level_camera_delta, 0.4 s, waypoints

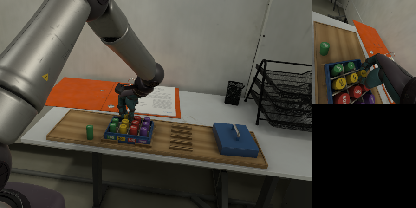R -69 472 839, 2 100 4, -62 -2 78, 18, tips 15 30 124, 24 62 126, 5 63 125, -10 43 56, -22 42 51. Base. Camera 538, 4 44 90, 100 -8 0

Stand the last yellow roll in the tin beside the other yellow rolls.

R500501500500500500509t500494500i500506500m500506500r500500500l501499501
